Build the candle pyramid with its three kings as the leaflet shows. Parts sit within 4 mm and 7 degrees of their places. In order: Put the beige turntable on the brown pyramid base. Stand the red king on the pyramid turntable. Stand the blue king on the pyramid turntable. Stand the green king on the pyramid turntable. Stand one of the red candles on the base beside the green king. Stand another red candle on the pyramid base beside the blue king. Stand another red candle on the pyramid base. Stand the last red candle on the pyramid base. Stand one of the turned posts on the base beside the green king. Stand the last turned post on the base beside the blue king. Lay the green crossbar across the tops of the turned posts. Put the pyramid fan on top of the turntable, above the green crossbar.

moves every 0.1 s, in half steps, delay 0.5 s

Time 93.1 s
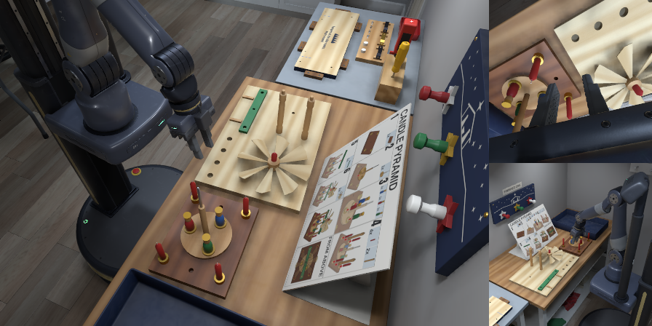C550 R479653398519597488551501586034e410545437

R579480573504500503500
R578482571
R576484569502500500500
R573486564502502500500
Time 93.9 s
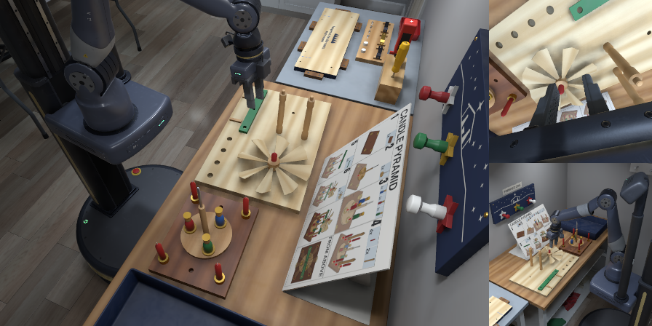C550 R510644429513599491553501585034e429549442

R502498502
hold
hold
hold
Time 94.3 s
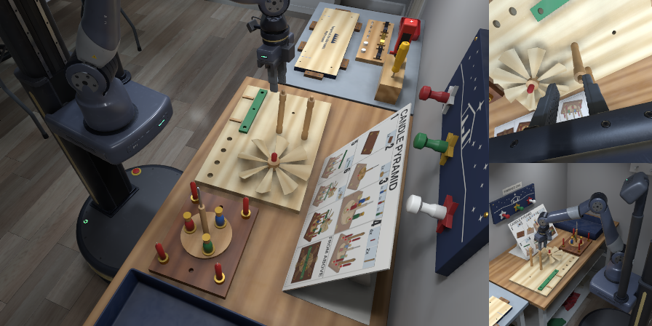C550 R524643441512599492554501584034e439554445

hold
R496498497
hold
hold
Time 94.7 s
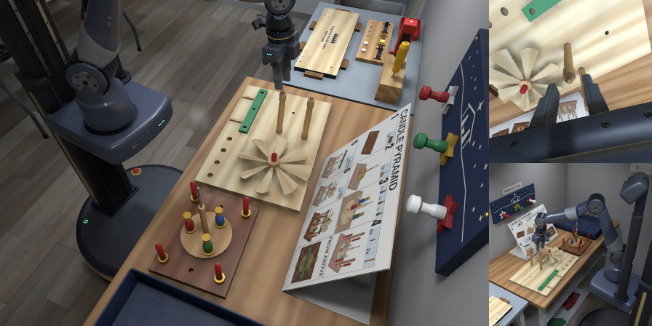C550 R525643441512599492553500585034e439554445

hold
R499522496
R501546492
R505558493
R505556495500500500500
R503546496
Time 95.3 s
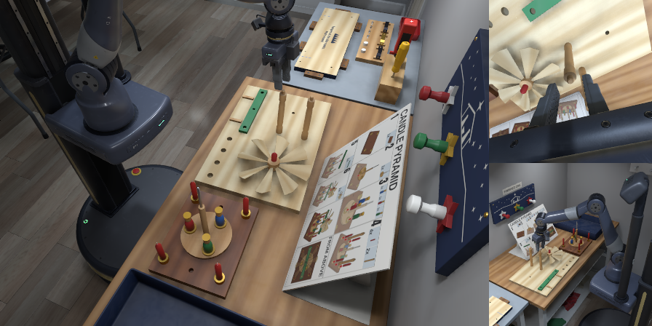C550 R524643441512599492553500585034e439554445

R503530496
R500514498
hold
hold
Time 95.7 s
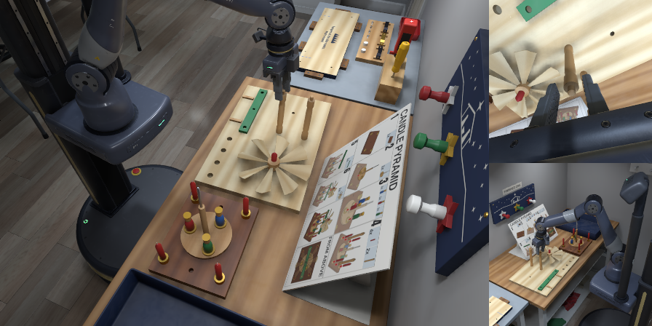C550 R526654440512599492553501585034e444557445

R496498499500500500476
hold
hold
hold
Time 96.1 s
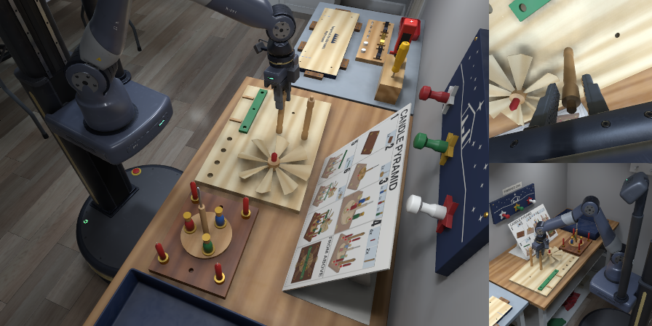C550 R526659439512599492553501585034e446558445

hold
hold
R498496498
R498482498
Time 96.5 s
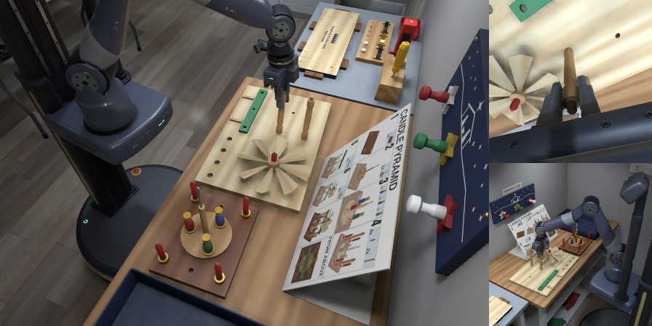C550 R526659439512599492553501585019e446558445

R496468497
R485458490
R473454479
R466462474500502500500
R466472474
R478486484
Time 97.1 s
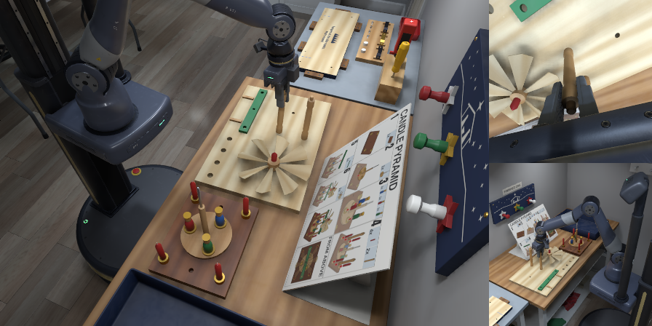C550 R526657439512599492553501585019e445557445

hold
R498500498
hold
R496498497
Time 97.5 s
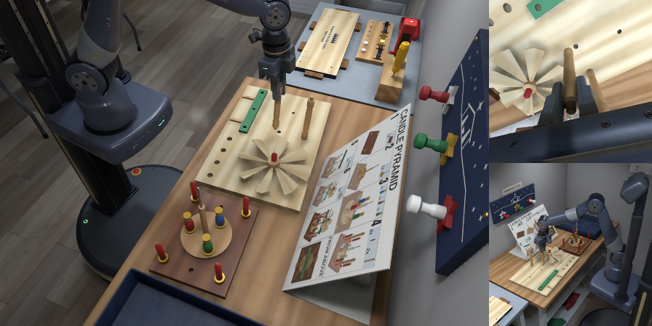C550 R520648435512599492554501584019e437553443

R484490485
R470482471
R456474457
R444470443
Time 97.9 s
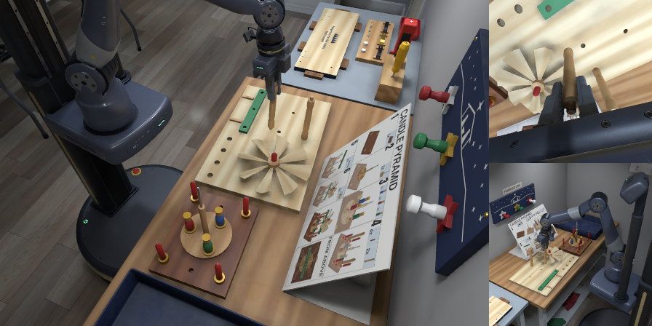C550 R519647434512599492554501584019e436553443

R438466433
R434466429
R437466427
R435466425
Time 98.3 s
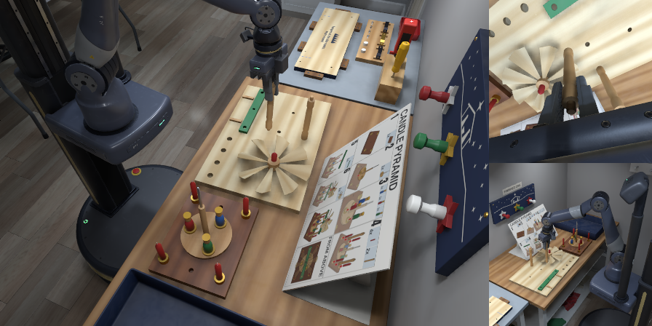C550 R515645430512599492554501584019e431550441

R435468427
R437468427
R435470423500502500500
R437474423
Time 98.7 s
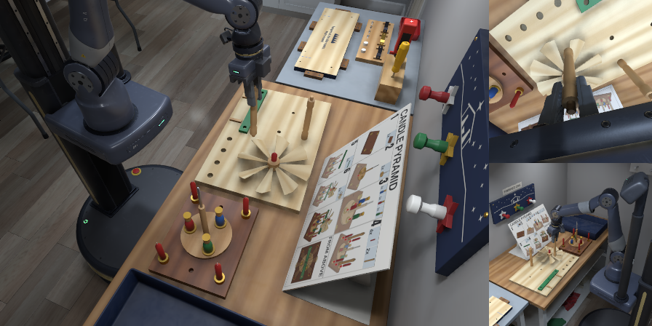C550 R501638415512599492554500584019e418546439

R436474421
R438478421
R444484416498502502500
R451492411498504502500
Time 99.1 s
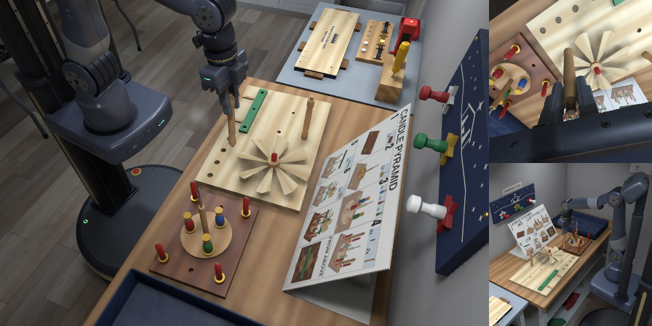C550 R486630397512599492554500584019e409544438

R462502407
R471510402500502500500
R483516400500502500500
R493522402498502500500
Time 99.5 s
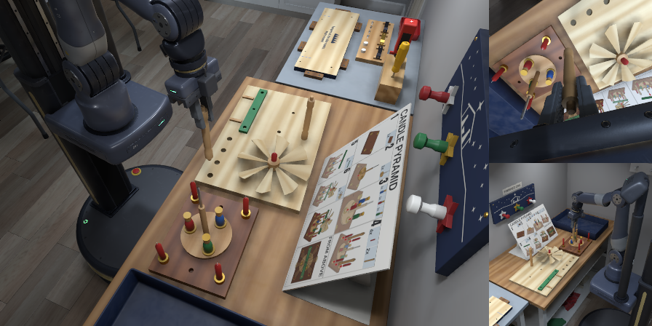C550 R474626382512599492555500584019e405544437

R501530403498502500500
R507538406498502500500
R508548410
R511554421498502500500
